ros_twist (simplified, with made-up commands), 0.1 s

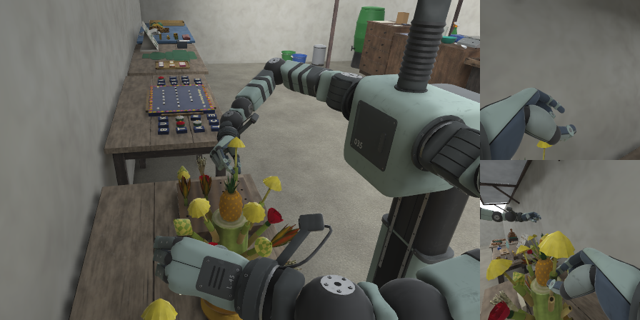R 429 -112 1074, -22 83 -52, 87 41 27, 1, tips 14 29 104, 14 48 105, 6 38 53, -9 36 47. L 610 292 1213, 27 -82 -50, -87 2 -50, 16, tips 13 -19 104, 13 -59 105, 6 -36 62, -9 -33 55. Base. Camera 626 618 1513, -25 -85 -47, -96 26 3

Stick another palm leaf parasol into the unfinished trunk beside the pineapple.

right_twist: {linear: {x: 0.004, y: 0.005, z: -0.014}, angular: {x: 0.01, y: -0.04, z: 0.00}}
right_gripper: {position: 0.000}
right_thumb: {thumb_x: 0.000, thumb_y: 0.000, thumb_z: 0.000}
right_index: {index_x: 0.000, index_y: 0.000, index_z: 0.000}
right_middle: {middle_x: 0.000, middle_y: 0.000, middle_z: 0.000}
right_ring: {ring_x: 0.000, ring_y: 0.000, ring_z: 0.000}
left_twist: {linear: {x: 0.000, y: 0.000, z: 0.000}, angular: {x: 0.00, y: 0.00, z: 0.00}}
left_gripper: {position: 0.016}
left_thumb: {thumb_x: 0.000, thumb_y: 0.000, thumb_z: 0.000}
left_index: {index_x: 0.000, index_y: 0.000, index_z: 0.000}
left_middle: {middle_x: 0.000, middle_y: 0.000, middle_z: 0.000}
left_ring: {ring_x: 0.000, ring_y: 0.000, ring_z: 0.000}
cmd_vel: {linear: {x: 0.000, y: 0.000}, angular: {z: 0.00}}
